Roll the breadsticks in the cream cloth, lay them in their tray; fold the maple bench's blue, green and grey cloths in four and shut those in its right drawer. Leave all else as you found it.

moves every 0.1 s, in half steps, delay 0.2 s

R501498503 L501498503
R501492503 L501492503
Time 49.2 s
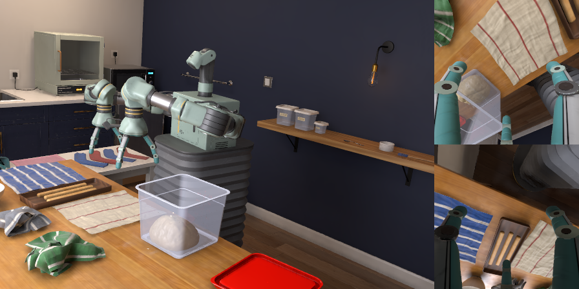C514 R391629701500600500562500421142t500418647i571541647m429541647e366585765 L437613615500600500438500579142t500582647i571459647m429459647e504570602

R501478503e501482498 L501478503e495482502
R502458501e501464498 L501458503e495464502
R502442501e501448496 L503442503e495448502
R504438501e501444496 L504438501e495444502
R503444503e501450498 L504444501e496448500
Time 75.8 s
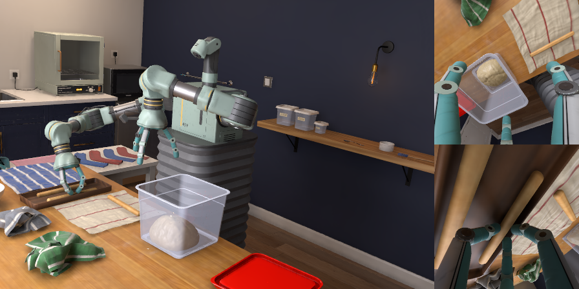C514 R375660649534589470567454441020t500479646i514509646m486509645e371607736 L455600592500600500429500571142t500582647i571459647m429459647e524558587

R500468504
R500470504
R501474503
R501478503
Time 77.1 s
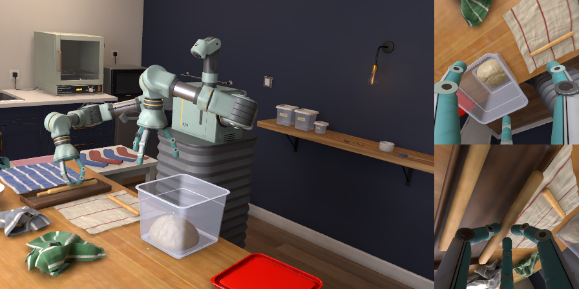C514 R376652649536589471569454444020t500479646i514509646m486509645e370603736 L455600592500600500429500571142t500582647i571459647m429459647e524558587

R530486488501470503500
R535486488501466503500
R536484486501464503500
R537484487500462500500
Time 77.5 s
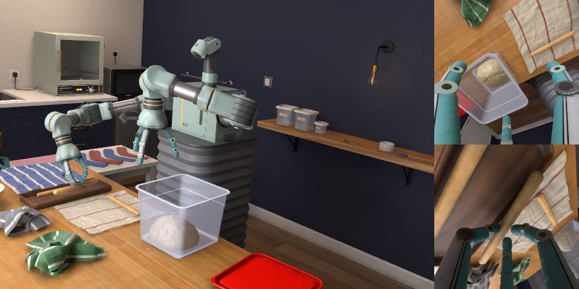C514 R381651648538590478578456456020t500479646i514509646m486509645e370600731 L455600592500600500429500571142t500582647i571459647m429459647e524558587

R540486486500460500500
R540486486500460500500
R541486484500460500500
R541486484498460499500
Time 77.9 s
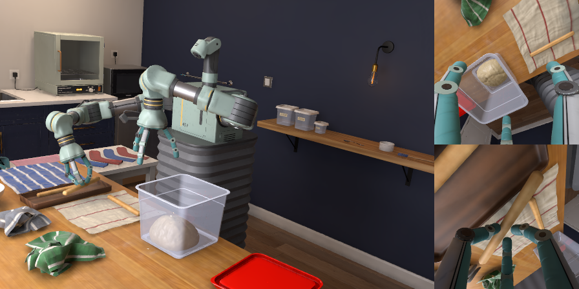C514 R387649645542590487586456474020t500479646i514509646m486509645e371597724 L455600592500600500429500571142t500582647i571459647m429459647e524558587

R541490484499460497500
R540492486498462499500
R538494485498464499500
R538496485498464499500
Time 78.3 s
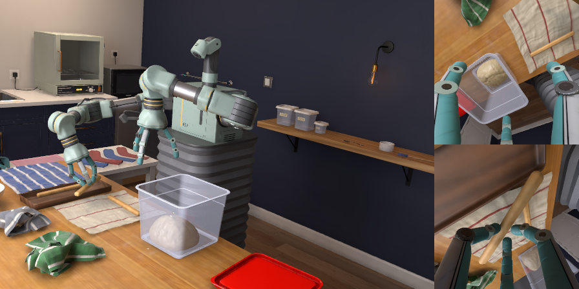C514 R393647643545589496589455493020t500479646i514509646m486509645e374594716 L455600592500600500429500571142t500582647i571459647m429459647e524558587

R538496485498464499500
R539500483497464501500
R542502482497462501500
R544504481499460502500
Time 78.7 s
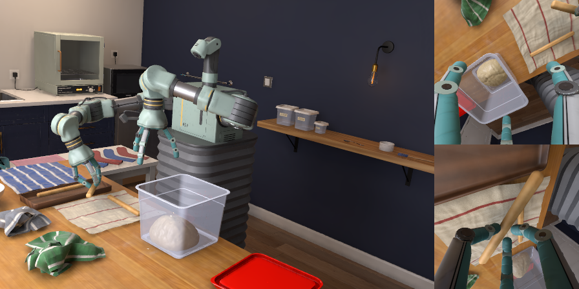C514 R399647640545589504589455512020t500479646i514509646m486509645e377592709 L455600592500600500429500571142t500582647i571459647m429459647e524558587

R544506481499460502500
R544508481501460503500
R544510481502460501500
R544510481502460501500
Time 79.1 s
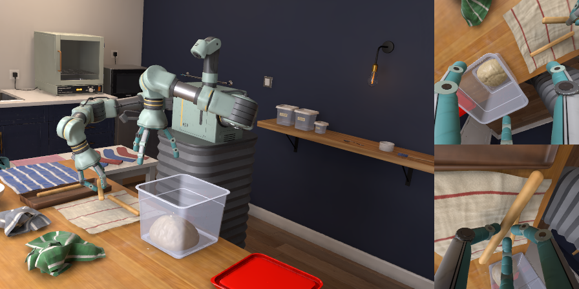C514 R406649637542590514584456531020t500479646i514509646m486509645e382590700 L455600592500600500429500571142t500582647i571459647m429459647e524558587

R542512482503462499500
R539512483503464499500
R536512484503468499500
R533512487501472498500
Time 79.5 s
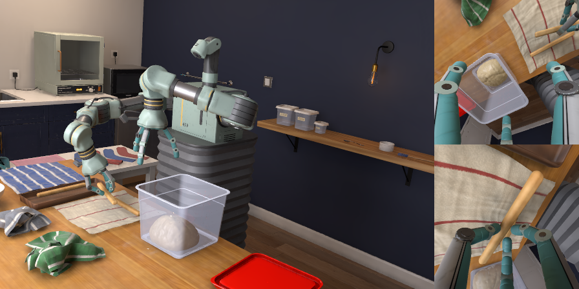C514 R412651634538589524575455548020t500479646i514509646m486509645e389589691 L455600592500600500429500571142t500582647i571459647m429459647e524558587

R528512490500476500500
R522512494500480500500
R517512496500484500500
R511514500
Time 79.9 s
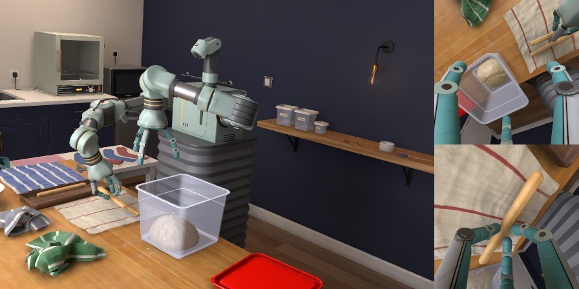C514 R417653632535589530567454558020t500479646i514509646m486509645e395589684 L456600592500600500429500571142t500582647i571459647m429459647e524558587

R507514503500494500500
R505516504500496500500
R505518504500496500500
R505520504500496500500
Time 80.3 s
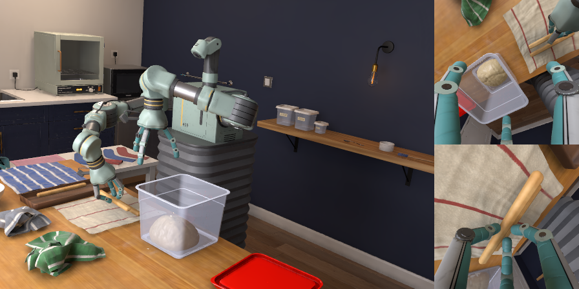C514 R418656631533589532564454561020t500479646i514509646m486509645e398590682 L455600592500600500429500571142t500582647i571459647m429459647e524558587

R503520503
R503518503500498500500
R503516503500498500500
R503512503
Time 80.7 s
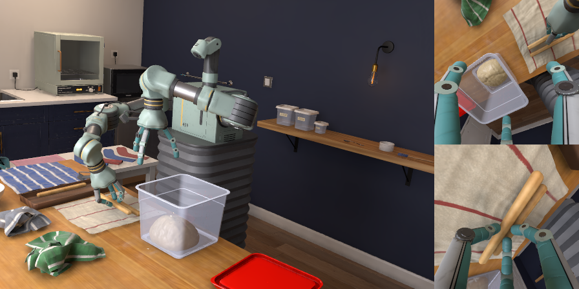C514 R419660631533589533563454562020t500479646i514509646m486509645e399592681 L455600592500600500429500571142t500582647i571459647m429459647e524558587

R502510505
hold
R500502504
hold
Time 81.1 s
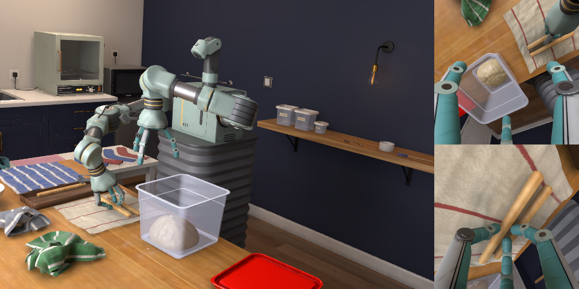C514 R419662631533589533563454563020t500479646i514509646m486509645e400593681 L455600592500600500429500571142t500582647i571459647m429459647e524558587

hold
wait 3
R502496507
hold
hold
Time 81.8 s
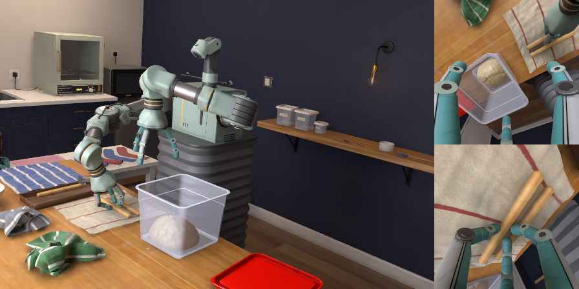C514 R419662631533589533563454563020t500479646i514509646m486509645e401593681 L455600592500600500429500571142t500582647i571459647m429459647e524558587

hold
Rt500504499m502498499
Rt500503499i500499499m500499499
Rt500498500i505501501m496501501
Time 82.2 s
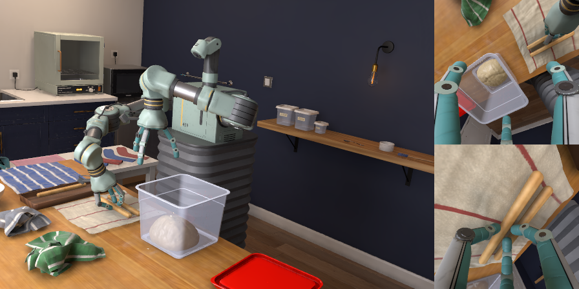C514 R419662631533589533563454563020t500479646i514509646m486509645e400593681 L455600592500600500429500571142t500582647i571459647m429459647e524558587

Rt500496500i508503501m493503501
Rt500496500m493503501
Rm495502501
hold
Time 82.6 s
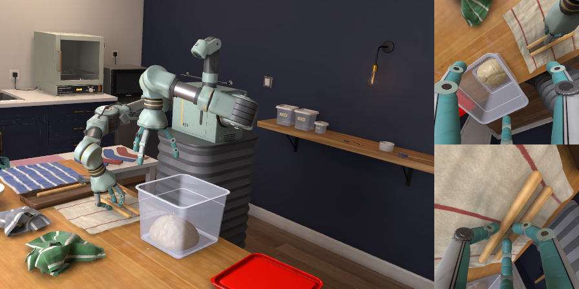C514 R419662631533589533563454563030t500476646i520512646m480512646e400593681 L455600592500600500429500571142t500582647i571459647m429459647e524558587

hold
R500490504
R499482504
R497472503
R497468501
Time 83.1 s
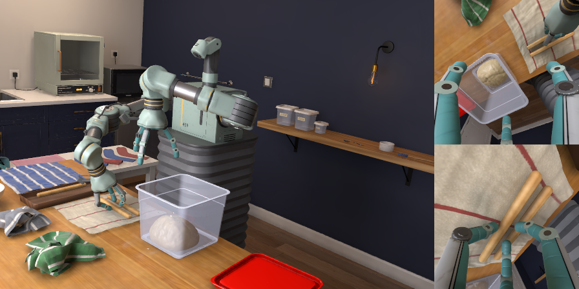C514 R419661631533589533563454563034t500475646i522513647m478513647e400593681 L455600592500600500429500571142t500582647i571459647m429459647e524558587

R496468500499500502500
R496470499
R494474500497498501500
R490476503497494501500
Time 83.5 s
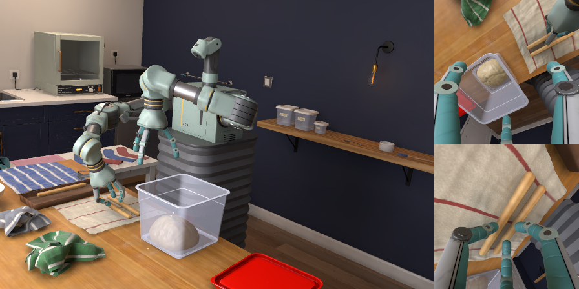C514 R418657630532589533563454563034t500475646i522513647m478513647e400590681 L455600592500600500429500571142t500582647i571459647m429459647e524558587

R484478507497490501500
R480480512499486502500
R476480516499480504500
R471480519497474503500
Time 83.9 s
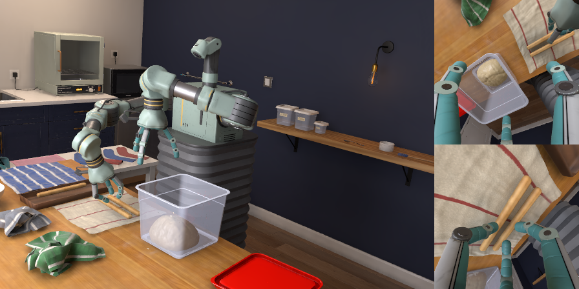C514 R416653630530589533560455566034t500475646i522513647m478513647e399587681 L455600592500600500429500571142t500582647i571459647m429459647e524558587

R467482523497470503500
R462484526497468501500
R458484529499464502500
R455484532499462502500t500499500i501500500
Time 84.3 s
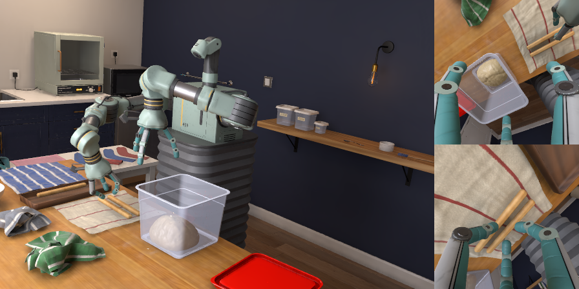C514 R410651633523590536550457575034t500475646i522513647m478513647e398583682 L455600592500600500429500571142t500582647i571459647m429459647e524558587

R454486534499458502500
R454486534500458500500
R454488534502456501500
R454488535503458499500
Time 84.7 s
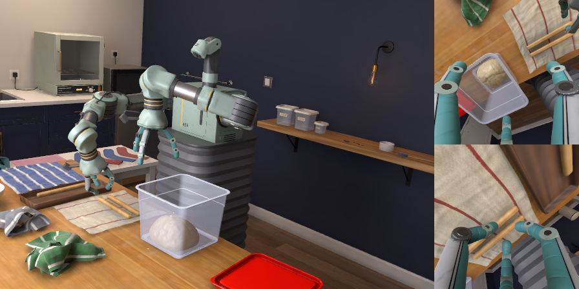C514 R403649637514591540533458585035t500474646i522513647m478513647e396579683 L455600592500600500429500571142t500582647i571459647m429459647e524558587

R454488534503458499500
R456492534503460499500
R457492532503460499500
R460494531501462498500
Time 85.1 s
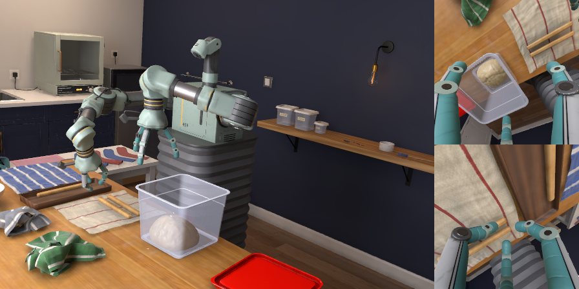C514 R395647642505590543512457589035t500474646i523513647m478513647e394575685 L455600592500600500429500571142t500582647i571459647m429459647e524558587

R460496529501464498500
R463498528499466497500
R460502529501466498500e483502521
R460504529499464497500
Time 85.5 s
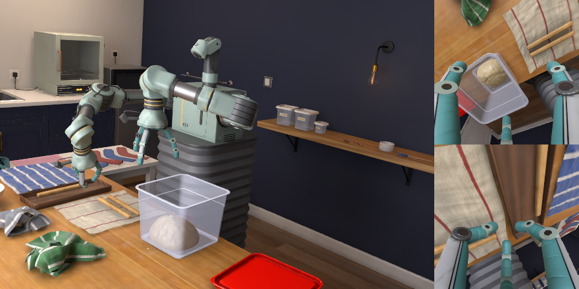C514 R388647646497590544493456590035t500474646i523513647m478513647e391573688 L455600592500600500429500571142t500582647i571459647m429459647e524558587

R460508529498462499500
R458510531498460499500
R459510533500460500500
R457510532500460500500
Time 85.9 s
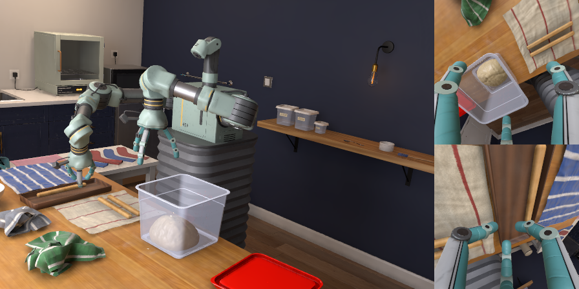C514 R381648650489590542474457586035t500474646i523513647m478513647e387572693 L455600592500600500429500571142t500582647i571459647m429459647e524558587

R460512531499462502500
R460512529499462502500
R460512529501462503500
R463512528501464503500
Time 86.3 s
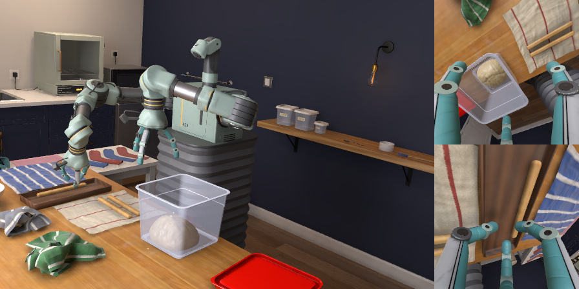C514 R374651654479590539456456579035t500474646i523513647m478513647e383571698 L455600592500600500429500571142t500582647i571459647m429459647e524558587

R466512527501466503500
R468512526503470503500
R471510523503472503500
R475510520503476503500
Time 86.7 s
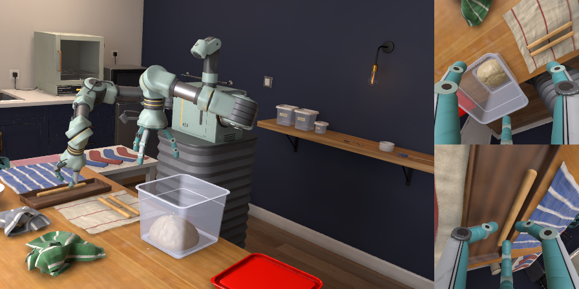C514 R367653658471589535443455568035t500474646i523513647m478513647e380571702 L455600592500600500429500571142t500582647i571459647m429459647e524558587

R480508518501480503500
R484506513502484501500
R489502511
hold
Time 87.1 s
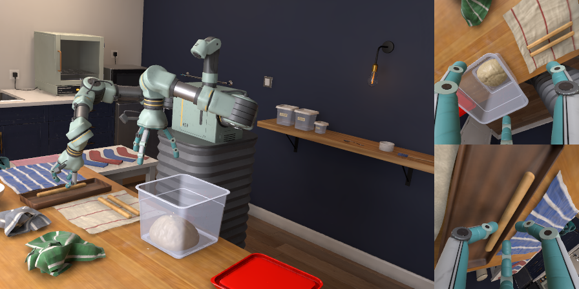C514 R363655660466588532435453560035t500474646i523513647m478513647e378570705 L455600592500600500429500571142t500582647i571459647m429459647e524558587

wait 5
R502498501
hold
hold
hold
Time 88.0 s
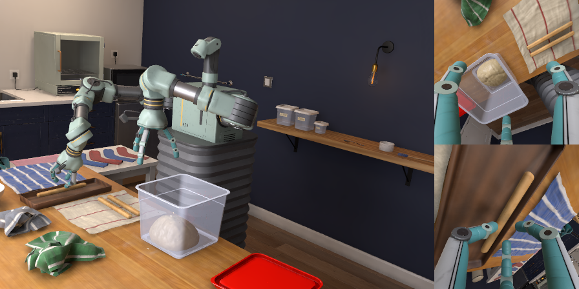C514 R362655661465588532434453559035t500474646i523513647m478513647e378570705 L455600592500600500429500571142t500582647i571459647m429459647e524558587

hold
R500502504
R499506504
R498512506
R495516507i499500500m501500500
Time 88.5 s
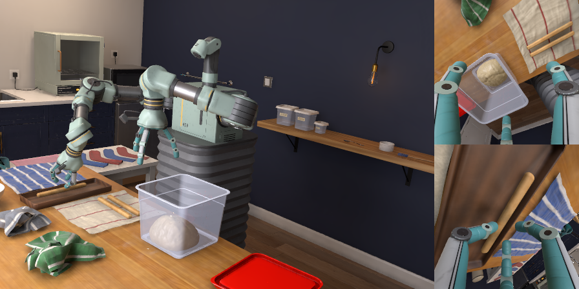C514 R363656661465588532434453559035t500474646i523513647m478513647e378571705 L455600592500600500429500571142t500582647i571459647m429459647e524558587

R497516507499498502500t500501500m500501500
R497516507t500499500m501500500
R498514506t500503499i495497498m505497498
R498512506t500501500i499499500m501499500
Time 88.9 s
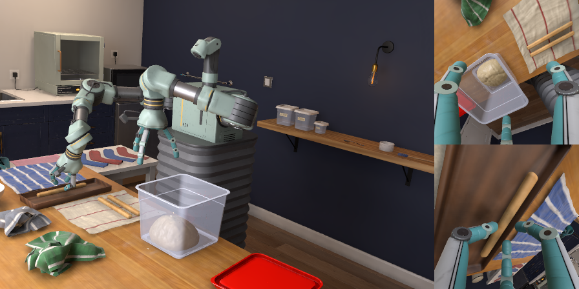C514 R362658661464588531434453558034t500474646i522513647m479513647e378573705 L455600592500600500429500571142t500582647i571459647m429459647e524558587

R499510504t500502500i497498499m503498499
R499508504t500501501i501501501m499500501
R500508504t500501500i497499499m502498499
Rt500500501i501501501m498501501
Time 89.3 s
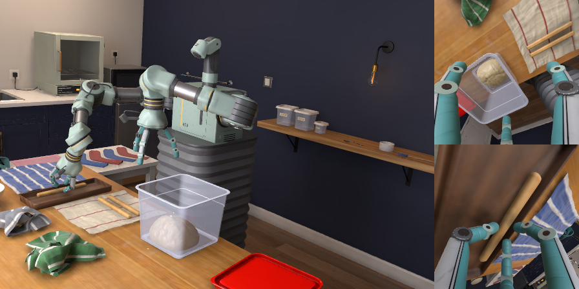C514 R361661662464588531434452558029t500476646i519511646m481511646e378574705 L455600592500600500429500571142t500582647i571459647m429459647e524558587

R500502504
hold
hold
hold
Rt500501500i498499499m502499499
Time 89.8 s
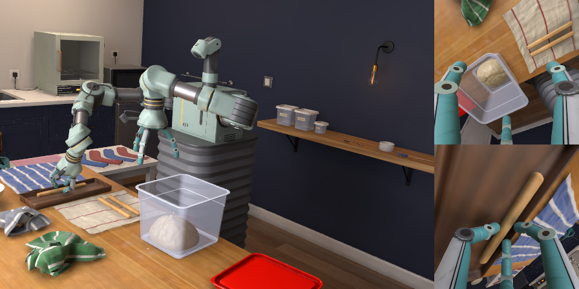C514 R361661662464588531434453558029t500478646i520512647m480512647e377575705 L455600592500600500429500571142t500582647i571459647m429459647e524558587

Rt500504499i494496498m506496498
hold
Rt500503499i495497498m505497498
Rt500503499
Rt500504499
Ri497497499m503497499
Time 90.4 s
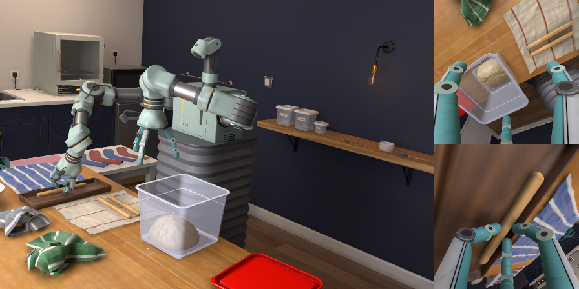C514 R361662662464588531434452558022t500480646i515510645m484510645e377575705 L455600592500600500429500571142t500582647i571459647m429459647e524558587

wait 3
R501494503
R502488501
R502480501
R504474501
R504470501
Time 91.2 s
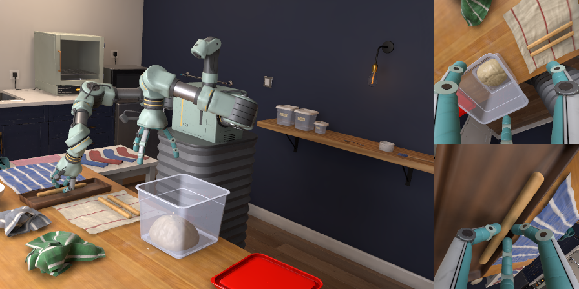C514 R361661662464588531434452558021t500480646i515510646m485510646e377574705 L455600592500600500429500571142t500582647i571459647m429459647e524558587

R504468501
R503468499
R503470499
R502476501
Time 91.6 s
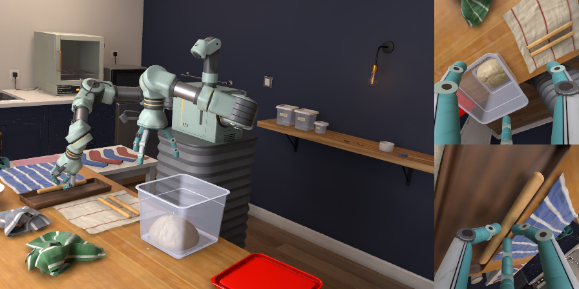C514 R362657661464588531434453558021t500480646i514510646m485510646e378571706 L455600592500600500429500571142t500582647i571459647m429459647e524558587

R504480501
hold
hold
R501496503
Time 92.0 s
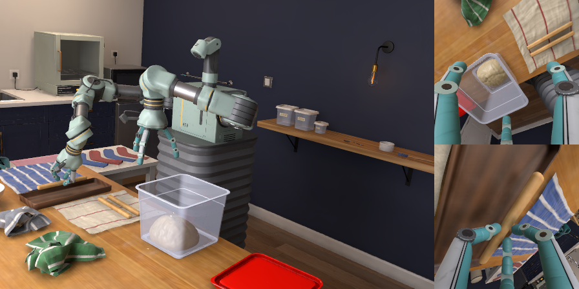C514 R362653661464588531434453558021t500480646i514510646m485510646e378569706 L455600592500600500429500571142t500582647i571459647m429459647e524558587

hold
hold
R507494498498506499500
R515494495499512497500
R523492490497520497500
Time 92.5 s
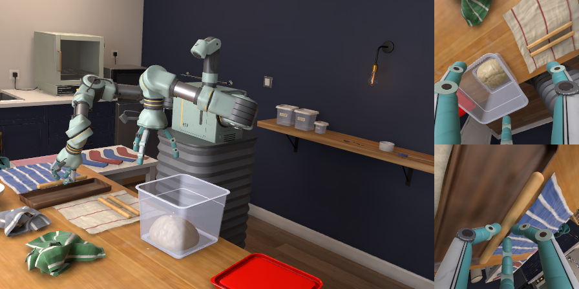C514 R362653661464588531434453559021t500480646i514510646m485510646e378568706 L455600592500600500429500571142t500582647i571459647m429459647e524558587

R529490486497524497500
R533488481497528497500
R537486478497532497500
R541486478497536497500
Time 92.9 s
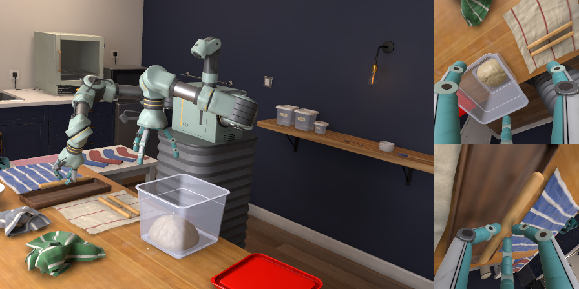C514 R366651659470589534441455567021t500480646i514510646m485510646e379569703 L455600592500600500429500571142t500582647i571459647m429459647e524558587

R544486476497538497500
R546486475497542497500
R549486474497542497500
R550486472499544497500
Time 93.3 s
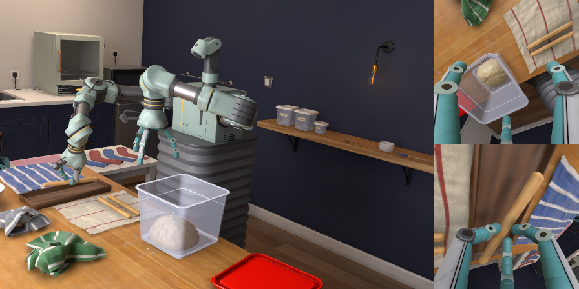C514 R373650655479590538455457578021t500480646i514510646m485510646e383570698 L455600592500600500429500571142t500582647i571459647m429459647e524558587

R550488472501544498500
R548488472500544500500
R548490472499542502500
R545490473499540502500
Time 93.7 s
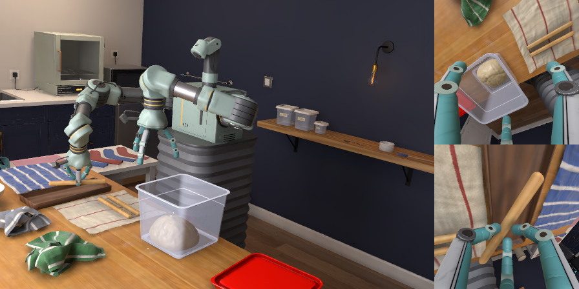C514 R381648650490590542475457587021t500480646i514510646m485510646e387571693 L455600592500600500429500571142t500582647i571459647m429459647e524558587

R544494475499538502500
R542496476497538503500
R542498476497538503500
R543500472495540502500
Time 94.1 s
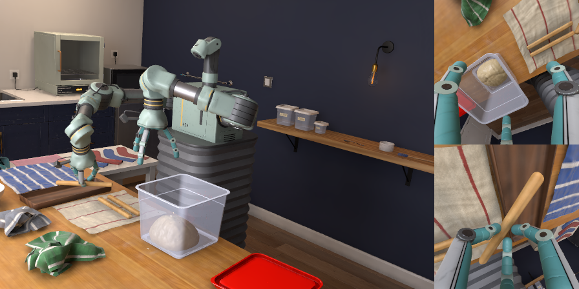C514 R389647645498591542496458590021t500480646i514510646m485510646e390573689 L456600592500600500429500571142t500582647i571459647m429459647e524558587

R546502471495542502500
R547504469495544502500e520532478
R547506469497544503500
R547508469497544503500
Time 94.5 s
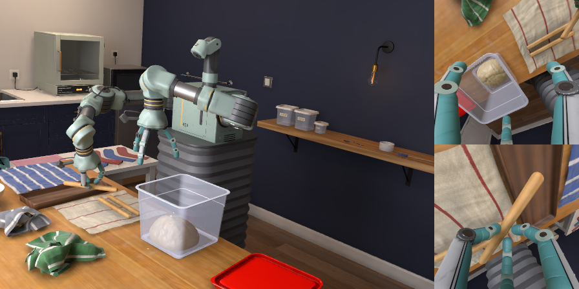C514 R396648640506592539517460590021t500480646i514510646m485510646e393576686 L455600592500600500429500571142t500582647i571459647m429459647e524558587

R547510469497544503500
R547512469496542500500
R544512470496540500500
R541512473498538499500
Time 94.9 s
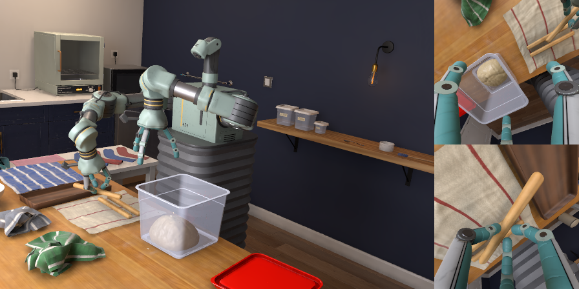C514 R404650634514593535539462584021t500480646i514510646m485510646e396581683 L455600592500600500429500571142t500582647i571459647m429459647e524558587

R537512476498536499500
R534512479498532499500
R528512483498528499500
R522512489499522497500
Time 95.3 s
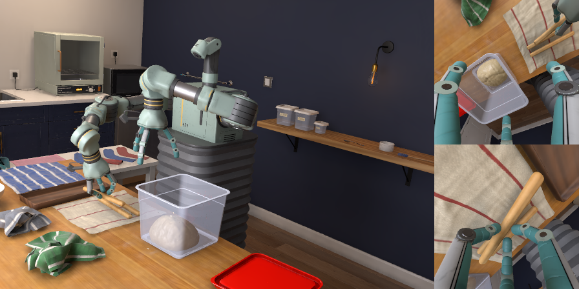C514 R410652629521593531555463575021t500480646i514510646m485510646e398584681 L455600592500600500429500571142t500582647i571459647m429459647e524558587

R517514494499516497500
R512514498500512500500
R508514501500508500500
R506516502
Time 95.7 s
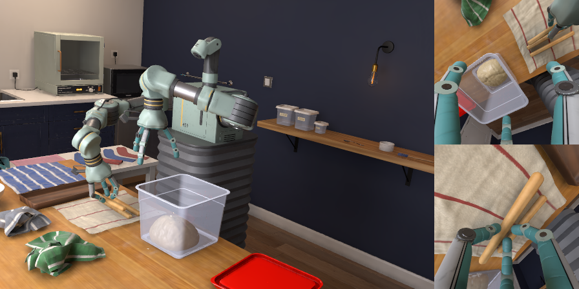C514 R414655627525593528563462568021t500480646i514510646m485510646e399587681 L455600592500600500429500571142t500582647i571459647m429459647e524558587

R505518504498504499500
R503518503
R502518505
R502516505500502500500
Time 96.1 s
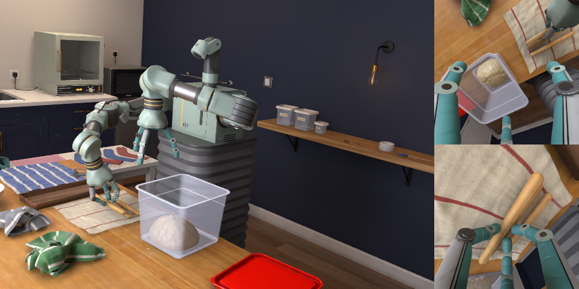C514 R414658627526593527564462567021t500480646i514510646m485510646e400590681 L455600592500600500429500571142t500582647i571459647m429459647e524558587

R505516504
R503514503500502500500
R503510503
hold
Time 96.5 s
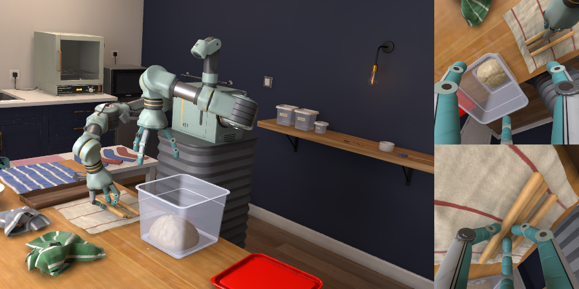C514 R415661627526593527565462566021t500480646i514510646m485510646e400592681 L455600592500600500429500571142t500582647i571459647m429459647e524558587

hold
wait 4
R502496507
hold
hold
